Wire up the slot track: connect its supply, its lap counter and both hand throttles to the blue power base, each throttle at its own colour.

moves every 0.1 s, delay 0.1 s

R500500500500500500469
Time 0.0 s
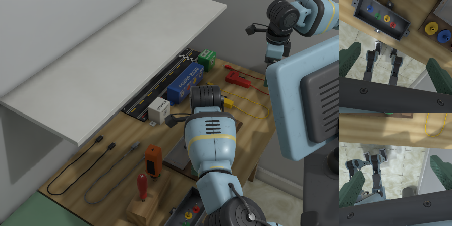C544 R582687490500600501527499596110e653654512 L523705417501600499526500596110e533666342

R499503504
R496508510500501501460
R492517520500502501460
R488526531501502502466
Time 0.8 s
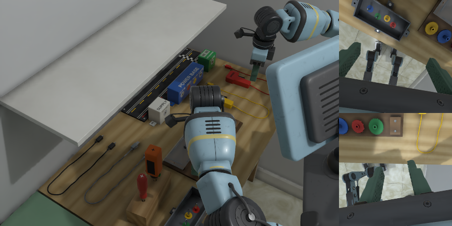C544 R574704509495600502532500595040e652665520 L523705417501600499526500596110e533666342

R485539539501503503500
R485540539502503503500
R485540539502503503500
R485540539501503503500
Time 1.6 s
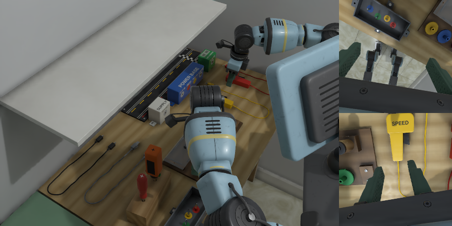C544 R561738544489599505540500592040e644679527 L523705417501600499526500596110e533666342

R481522548502504503500
R480519550502504504500
R482521546502504504500
R485525538502503503500
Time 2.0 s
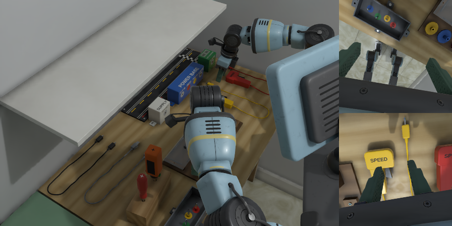C544 R553748564485599507546501589040e632680527 L523705417501600499526500596110e533666342

R489522527502502502500
R492516516502501502500
R495508507
hold
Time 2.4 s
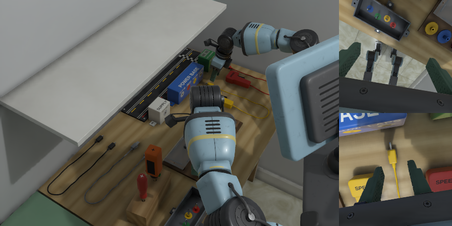C544 R549757574483598509548500588040e621685527 L523705417501600499526500596110e533666342

R499500500
hold
hold
R498504500500502500500
R496510499500503500500
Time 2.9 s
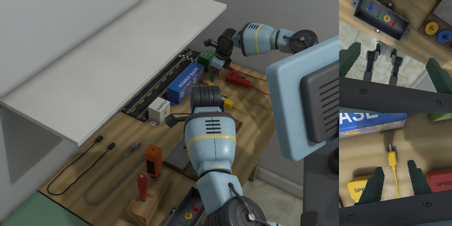C544 R549758574482598510548500588040e621686527 L523705417501600499526500596110e533666342

R494517499500504500500
R494521499500505500500
R495519500
R498514500
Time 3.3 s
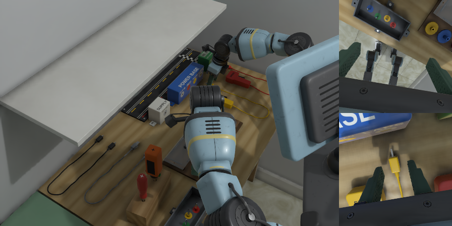C544 R546765574483598511554500584040e617688526 L523705417501600499526500596110e533666342

R500508500
hold
hold
R500500500500501500467
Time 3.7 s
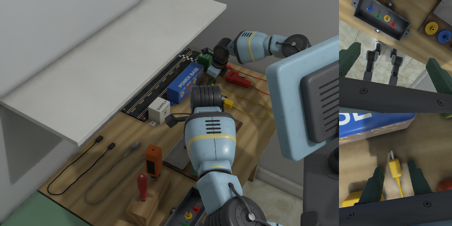C544 R546768574483598511554500584040e616690526 L523705417501600499526500596110e533666342

R500500500
R500500500500500500500
hold
hold
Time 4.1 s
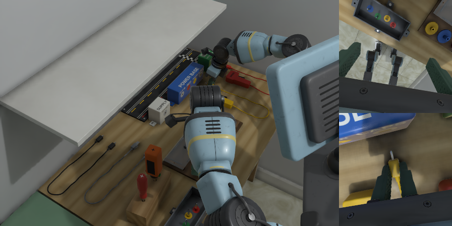C544 R546768574483598511554500584015e616690526 L523705417501600499526500596110e533666342

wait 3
R500495500
R499488499
R496477496
R493470492
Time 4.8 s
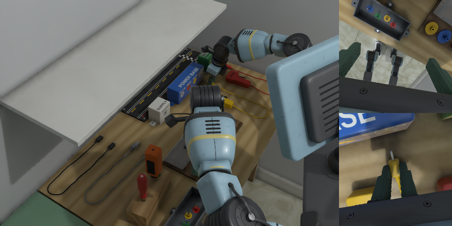C544 R546765574483598511554500584015e616689526 L523705417501600499526500596110e533666342

R488471487500499500500
R485479483
R484495483
R485510485500499500500
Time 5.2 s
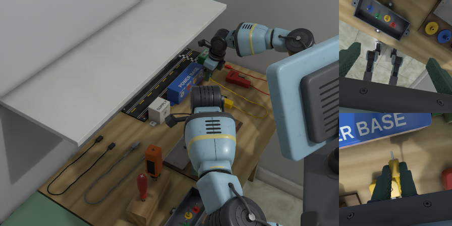C544 R541754568483598511553500585015e616683525 L523705417501600499526500596110e533666342

R490515489
R494512493
hold
hold
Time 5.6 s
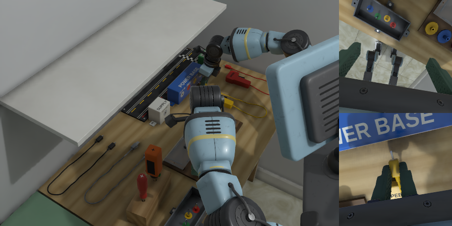C544 R537759563483598511553500585015e612683524 L523705417501600499526500596110e533666342

hold
R498501504
R496501507
R493501508
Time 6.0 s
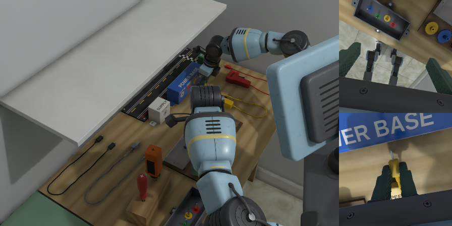C544 R536759564483598511553500585015e611684524 L523705417501600499526500596110e533666342

R492500508
R491500508
R490499507
R489500508
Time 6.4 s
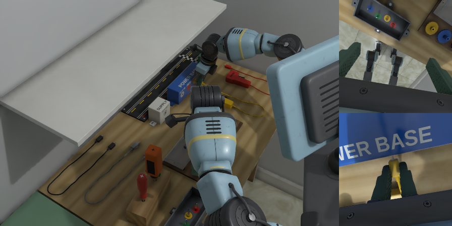C544 R533759567483598510552500585015e606687522 L523705417501600499526500596110e533666342

R490500508
R489500508501501501500
R489500509
hold
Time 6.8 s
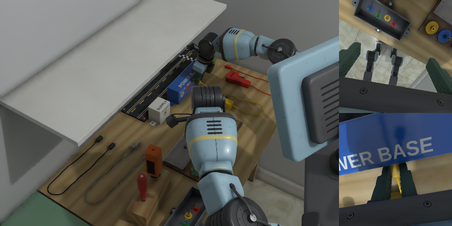C544 R531759568485599508553501585015e601690521 L523705416500600500526500596110e533666342

hold
R496501505
R501501501
R502501500
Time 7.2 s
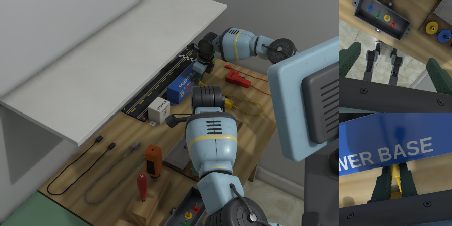C544 R531759568484598509553501585015e601690520 L523705417501600499526500596110e533666342

hold
R501500500
hold
R501500500500500500519
hold
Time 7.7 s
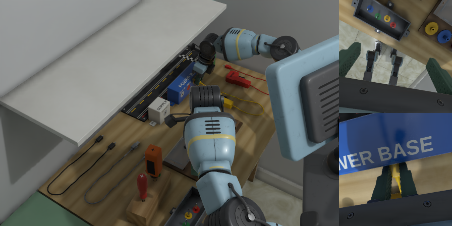C544 R531760568483598510553500585015e604688522 L522705417501600499526500596110e533666342

hold
hold
hold
hold
R502495499500500500503
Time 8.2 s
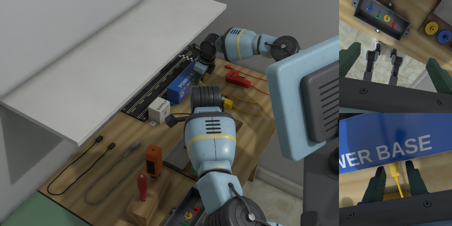C544 R532760568483598510553500585034e604688522 L523705417501600499526500596110e533666342

R505490498500500500538
R510484502500499501500
R517481508501499501538
R527485519501498502500
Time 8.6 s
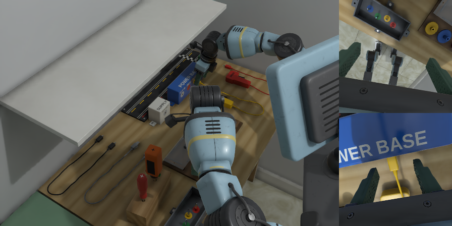C544 R534755568482598511553500585065e608685523 L523705417501600499526500596110e533666342

R534492529501498503500
R538497536502498504500
R539499539503497504500
R539501539503497503500
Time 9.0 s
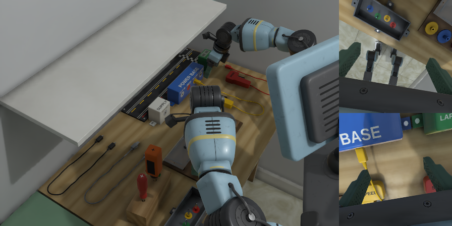C544 R547751580477597512550501586089e620686527 L523705417501600499526500596110e533666342

R538502537502498503500
R532508531502498503500
R525514525502498503500
R516515516
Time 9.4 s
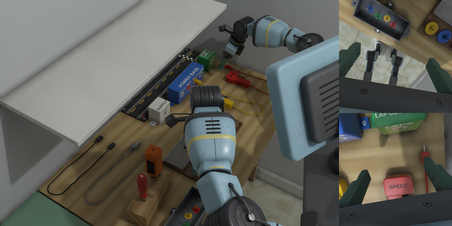C544 R563752596472595515547500588089e629691529 L523705417501600499526500596110e533666342

R508512509501499501500
R503506504
hold
hold
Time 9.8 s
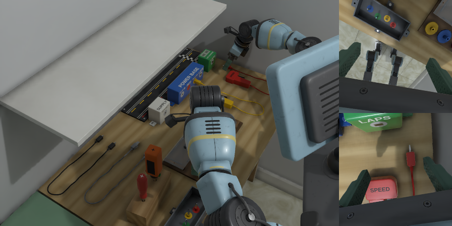C544 R568757601469594515545500589089e629695530 L523705417501600499526500596110e533666342

hold
R497507500500503500500
R495514501500506500500
R494520501500507500500
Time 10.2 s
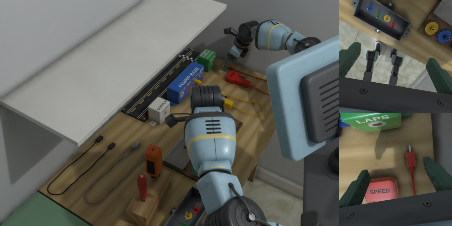C544 R567759601470594516548500588089e629695530 L523705417501600499526500596110e533666342

R495521501500506501500
R497517501501504501500
R499511501
R500505500500500500500
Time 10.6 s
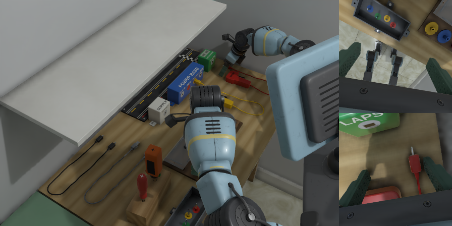C544 R565767601471594519554500584089e626698530 L523705417501600499526500596110e533666342

R500501500
hold
R500500500500500500460
R500500500500500500460
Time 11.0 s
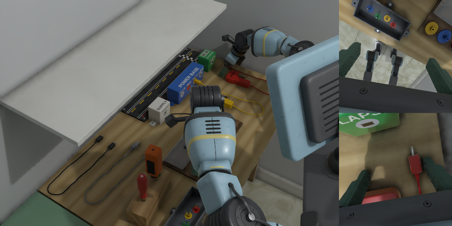C544 R565768601471594519554500584089e625699530 L523705417501600499526500596110e533666342

R500500500500500500460
R500500500500500500460
R500500500500500500460
R500500500500500500464
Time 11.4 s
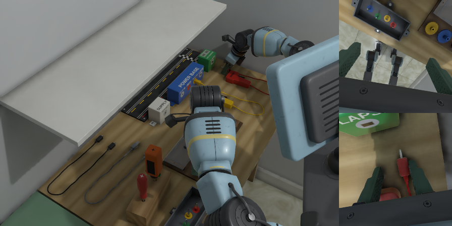C544 R565768601471594519554500584036e625699530 L523705417501600499526500596110e533666342

hold
hold
hold
hold
R499494499
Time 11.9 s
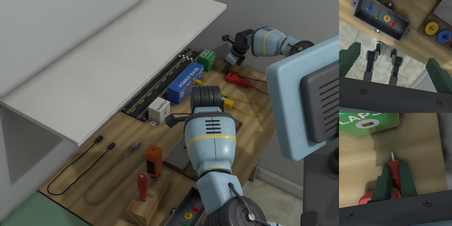C544 R565768601471594519554500584015e625699530 L523705417501600499526500596110e533666342

R497487497
R493474491
R489463485e510476498
R484456478e509474498
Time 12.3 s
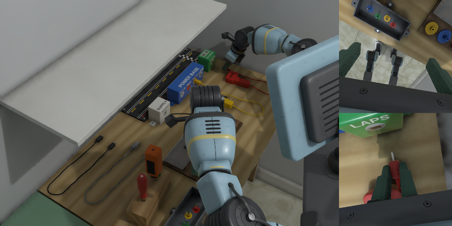C544 R564762599471594519554500584015e627695530 L523705417501600499526500596110e533666342

R479457473499499500500
R475467468
R471480462
R468491457
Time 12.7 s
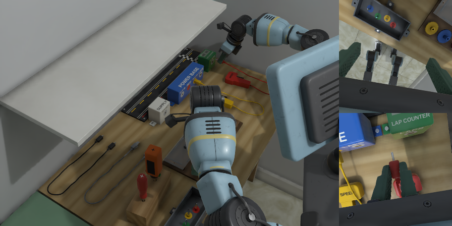C544 R556745588470594518554500584015e630685528 L523705417501600499526500596110e533666342

R465497454500499500500
R466502454
R468506456
R474515464
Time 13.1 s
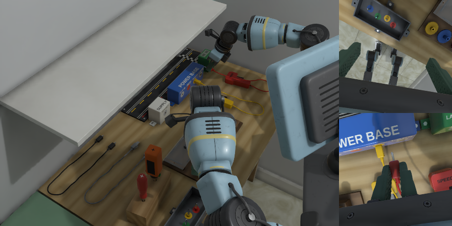C544 R541743568471594519553500585015e626679526 L523705417501600499526500596110e533666343

R480523472
R485530479
R488530484500499500500
R492524489
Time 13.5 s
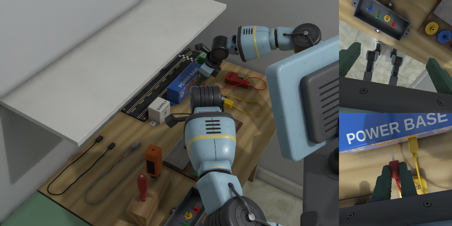C544 R532752555471594518553500585015e619678524 L523705417501600499526500596110e533666343

R494515492
R497507496
hold
hold
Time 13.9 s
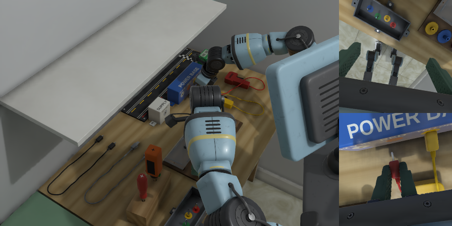C544 R529759552471594518552499585015e615679523 L523705417501600499526500596110e533666342

hold
hold
R499500504
R497500508
R494500509
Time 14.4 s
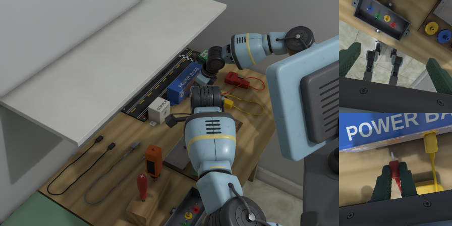C544 R529759553471594518552500585015e614680523 L523705417501600499526500596110e533666342

R492499509
R492500508
R491499507
R490499507
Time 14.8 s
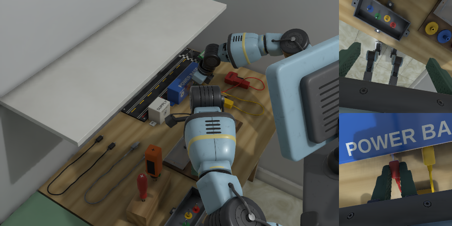C544 R525759556471594518552500585015e611682523 L523705417501600499526500596110e533666342

R489500508
R488500509501500502500
R487500510
hold
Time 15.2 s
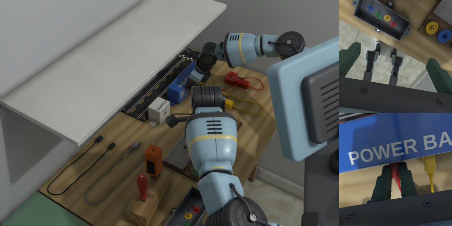C544 R523759557472595516552501585015e607684522 L523705416500600500526500596110e533666342

R491500508
R496500504
R502500500
R503500499
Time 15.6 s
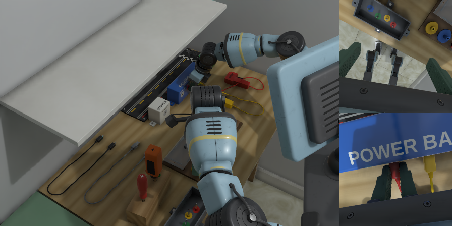C544 R523759557471594517552500585015e607684522 L523705417501600499526500596110e533666342

hold
hold
hold
R500500500500500500500
hold
